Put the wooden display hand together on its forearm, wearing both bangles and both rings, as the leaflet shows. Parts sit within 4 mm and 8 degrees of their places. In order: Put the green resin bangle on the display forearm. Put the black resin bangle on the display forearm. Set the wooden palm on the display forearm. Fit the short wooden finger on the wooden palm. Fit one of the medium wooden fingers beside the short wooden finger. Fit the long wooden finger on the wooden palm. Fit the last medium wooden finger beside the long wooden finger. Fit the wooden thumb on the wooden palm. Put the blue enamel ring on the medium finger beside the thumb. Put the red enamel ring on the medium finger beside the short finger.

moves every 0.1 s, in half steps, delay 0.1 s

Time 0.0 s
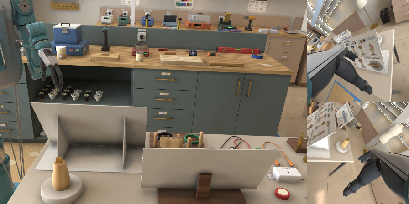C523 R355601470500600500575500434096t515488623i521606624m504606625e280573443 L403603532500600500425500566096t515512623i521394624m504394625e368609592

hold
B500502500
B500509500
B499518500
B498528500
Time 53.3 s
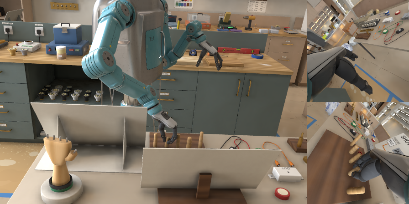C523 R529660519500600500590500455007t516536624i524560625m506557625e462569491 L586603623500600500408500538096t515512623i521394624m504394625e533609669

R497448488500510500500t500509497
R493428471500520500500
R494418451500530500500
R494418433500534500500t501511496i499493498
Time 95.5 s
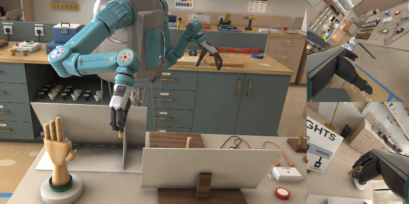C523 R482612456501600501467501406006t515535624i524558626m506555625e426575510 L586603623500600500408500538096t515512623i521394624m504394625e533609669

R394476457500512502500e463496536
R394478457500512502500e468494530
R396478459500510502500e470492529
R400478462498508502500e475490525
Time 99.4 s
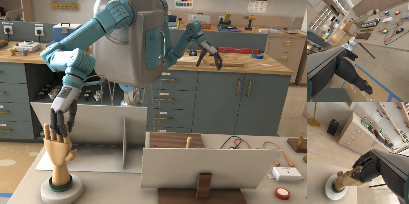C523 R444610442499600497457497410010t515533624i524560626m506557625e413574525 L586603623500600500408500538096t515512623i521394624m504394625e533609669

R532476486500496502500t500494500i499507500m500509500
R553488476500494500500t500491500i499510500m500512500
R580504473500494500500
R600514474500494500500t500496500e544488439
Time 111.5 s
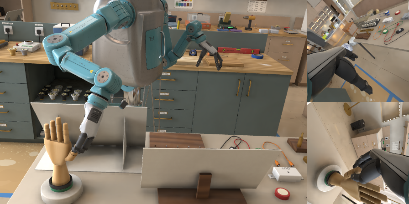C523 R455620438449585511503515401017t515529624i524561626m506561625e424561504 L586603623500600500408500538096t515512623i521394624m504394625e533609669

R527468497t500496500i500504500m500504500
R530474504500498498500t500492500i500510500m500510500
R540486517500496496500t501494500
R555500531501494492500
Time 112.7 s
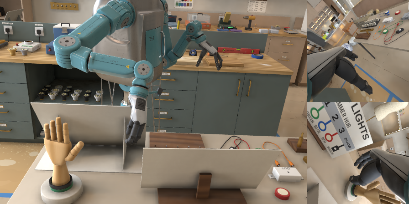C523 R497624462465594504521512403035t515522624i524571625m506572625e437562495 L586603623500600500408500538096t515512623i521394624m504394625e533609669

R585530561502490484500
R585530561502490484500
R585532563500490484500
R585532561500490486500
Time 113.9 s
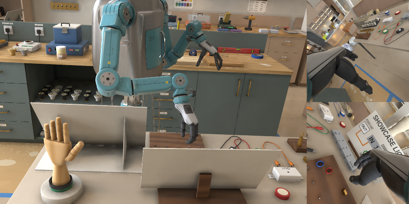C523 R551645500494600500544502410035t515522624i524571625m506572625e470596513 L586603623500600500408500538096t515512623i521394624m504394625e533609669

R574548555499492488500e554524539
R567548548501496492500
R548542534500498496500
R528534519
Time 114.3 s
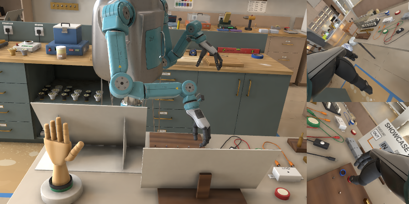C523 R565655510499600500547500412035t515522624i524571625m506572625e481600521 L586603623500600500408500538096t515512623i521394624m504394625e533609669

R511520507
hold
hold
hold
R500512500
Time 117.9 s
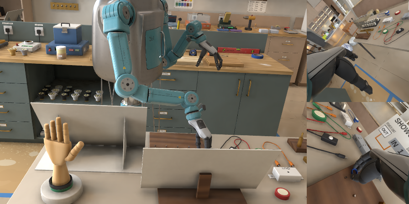C523 R567666511500600500548500412017t515528625i523560626m506560626e483602526 L586603623500600500408500538096t515512623i521394624m504394625e533609669

Rt500509498m500496498
hold
R498500498
R498484498500502500500
R495462493500504500500
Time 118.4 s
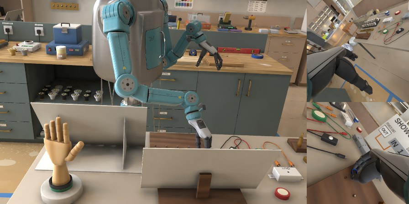C523 R567666511500600500548500412017t515528625i523560626m507560625e483602526 L586603623500600500408500538096t515512623i521394624m504394625e533609669

R484438484500510500500e485490476
R469426472500516500500e476488467
R453426458500518500500
R442430449500518500500
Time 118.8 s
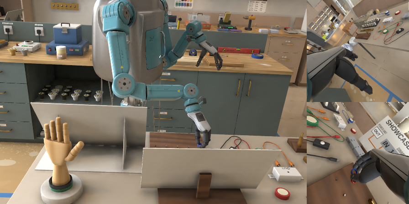C523 R564655508501600500541500409017t515528625i523560626m507560625e480600521 L586603623500600500408500538096t515512623i521394624m504394625e533609669

R435436440500520502500
R429444437500520502500
R427448437500520502500
R425450437500520500500e444466463
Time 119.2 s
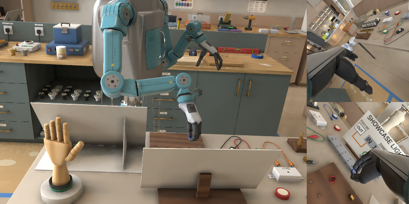C523 R548640494501600500527499404017t515528625i523560626m507560625e466595512 L586603623500600500408500538096t515512623i521394624m504394625e533609668

R425454437500520500500e442462465
R423456436500520502500
R421458438500520502500
R421460438500520500500
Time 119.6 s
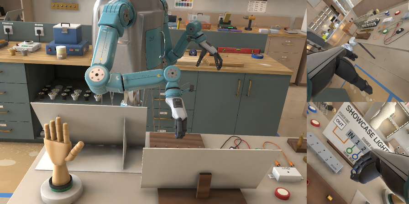C523 R532630481500600500513500401017t515528625i523560626m507560625e454587505 L586603623500600500408500538096t515512623i521394624m504394625e533609669

R419460438500520500500
R417460440500520502500
R416462442500520502500
R416464444500520502500
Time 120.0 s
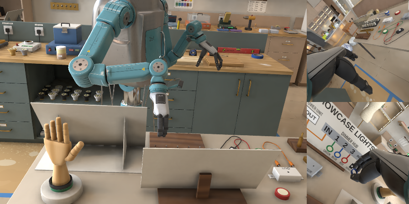C523 R515621468501600500498500400017t515528625i523560626m507560625e441578503 L586603623500600500408500538096t515512623i521394624m504394625e533609669

R414464447500520500500
R411462449500520500500
R409464451500520502500e453484519
R407464451500520502500
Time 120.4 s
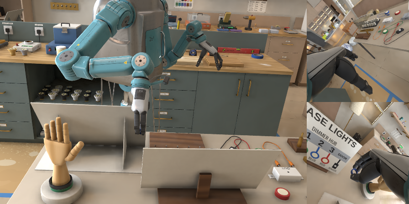C523 R497614457501600500484500401017t515528625i523560626m507560625e430574506 L586603623500600500408500538096t515512623i521394624m504394625e533609669

R407464455500520502500
R406464461500520502500
R404464464500520502500
R401464468500520502500
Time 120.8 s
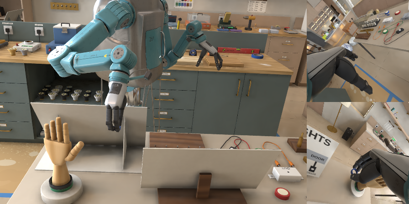C523 R477606448501600500470501405017t515528625i523560626m507560625e424574512 L586603623500600500408500538096t515512623i521394624m504394625e533609668

R401466472500520502500e473492523
R400466476500518502500e473490521
R404466480498512502500e475492523
R411470485498508500500e477494523
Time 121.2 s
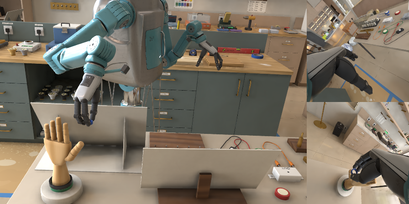C523 R456599442500600501458501409017t515528625i523560626m507560625e418573517 L586603623500600500408500538096t515512623i521394624m504394625e533609669

R431478490
R454486495
R478494497500500502500
R492498499
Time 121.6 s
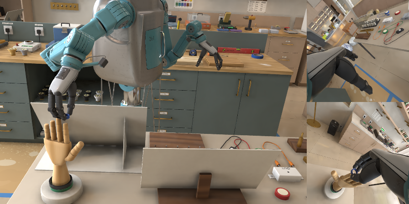C523 R444594441501600500456500410017t515528625i523560626m507560625e415572520 L586603623500600500408500538096t515512623i521394624m504394625e533609669

hold
hold
hold
R504516502502500498500
R506532503502500496500
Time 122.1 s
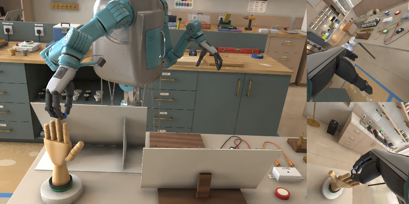C523 R443595441500600500456500410017t515528625i523560626m507560625e415572520 L586603623500600500408500538096t515512623i521394624m504394625e533609669

R504536502
R502532502
R500534502
R500536500
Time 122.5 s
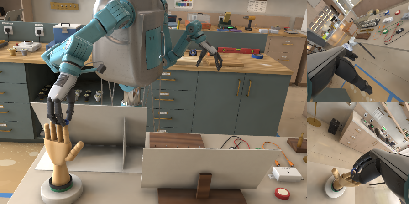C523 R444602441502600501456502410017t515528625i523560626m507560625e416575522 L586603623500600500408500538096t515512623i521394624m504394625e533609669

R500540500
R500546500
R500542500e499508510
R500534500
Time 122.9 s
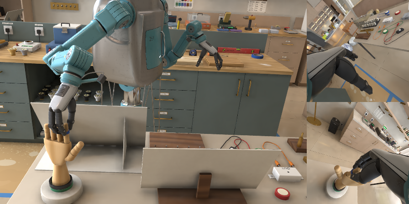C523 R444611441502600501456502410017t515528625i523560626m507560625e416578524 L586603623500600500408500538096t515512623i521394624m504394625e533609669

R500528500
R500524500
R500514500
hold
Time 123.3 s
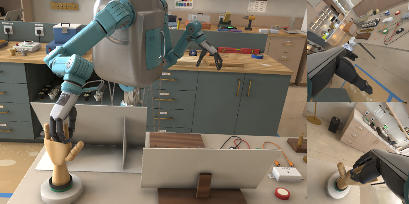C523 R444616441502600501456502410017t515528625i523560626m507560625e417579525 L586603623500600500408500538096t515512623i521394624m504394625e533609669

hold
hold
Rt499504499i500497499m500498499
Rt500501500i500499500m500499500
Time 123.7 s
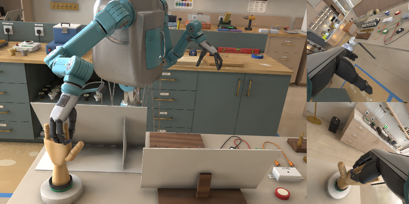C523 R444616441502600501456502410017t515528625i524560626m507560625e417579526 L586603623500600500408500538096t515512623i521394624m504394625e533609669

R500498500t500499500i500501500m500501500
R500494500t500499500i500502500m500502500
R500478500t500498500i500503500m500503500
R500460500500498500500t500497500i500503500m500503500
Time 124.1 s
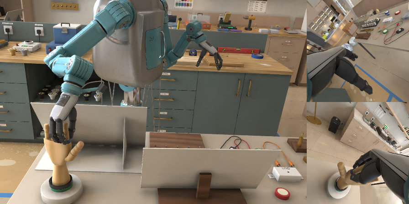C523 R444614441502600501456502410021t515526625i524562626m507562625e416579525 L586603623500600500408500538096t515512623i521394624m504394625e533609669

R504440500500496500500t500493500i500510500m500509500
R510428501500494500500i500510500m500510500
R526426501500492500500t500497500e499472472
R546436503500490500500
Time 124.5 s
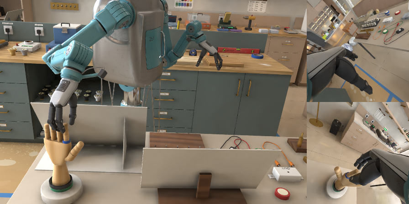C523 R446601441502600501460501409037t515520625i524572626m507572625e416575522 L586603623500600500408500538096t515512623i521394624m504394625e533609669

R568460508500488500500
R583486512500488500500
R595512517500488500500
R600530522500488500500e524496469
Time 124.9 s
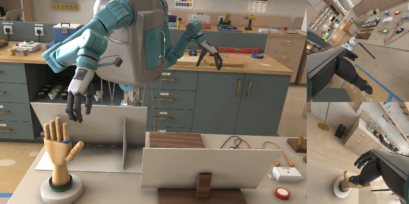C523 R463597444502600500468501405038t515520625i524573626m507573625e420573515 L586603623500600500408500538096t515512623i521394624m504394625e533609669

R599542528500488500500
R597546532500488500500
R592550537500486500500
R590552541500486500500
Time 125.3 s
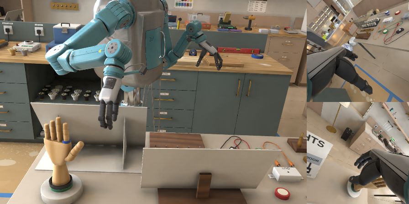C523 R483606451500600500476500403038t515520625i524573626m507573625e425573509 L586603623500600500408500538096t515512623i521394624m504394625e533609668

R589552545500486498500
R587554547500486498500e537502474
R585554550500486498500
R582554552500486500500
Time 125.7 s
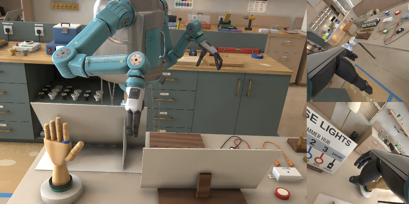C523 R501617460500600500486500401038t515520625i524573626m507573625e433574504 L586603623500600500408500538096t515512623i521394624m504394625e533609669

R582554556502486500500
R580554556500486500500
R579556560500486498500
R579556562500488498500
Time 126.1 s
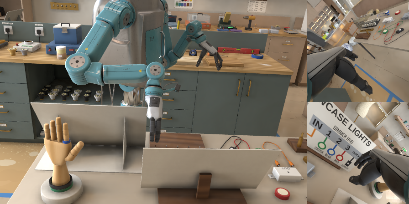C523 R518629472500600500496500400038t515520625i524573626m507573625e446582503 L586603623500600500408500538096t515512623i521394624m504394625e533609669

R579554564500488498500
R577554564500486500500
R575554563500486500500
R573552565500486500500
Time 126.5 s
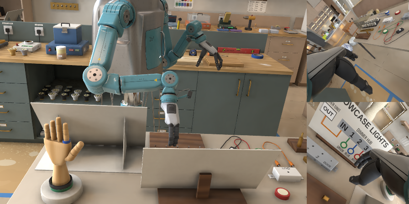C523 R534640485500600500505500400038t515520625i524573626m507573625e460593510 L586603623500600500408500538096t515512623i521394624m504394625e533609669

R573552567500486498500
R573552567500486498500e562528538
R571550565500490500500e564524538
R566546558
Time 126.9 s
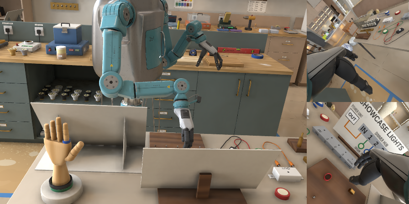C523 R550651499500600499514500401038t515520625i524573626m507573625e473599518 L586603623500600500408500538096t515512623i521394624m504394625e533609669

R549536546
R532524532
R516512516
hold
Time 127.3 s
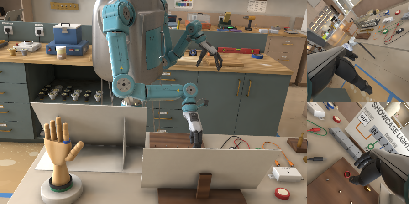C523 R557657507500600499514500401038t515520625i524573626m507573625e481602524 L586603623500600500408500538096t515512623i521394624m504394625e533609669

R500500500
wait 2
R500512500t500502500i500498500m500499500
R500526500500498500500
R500534500
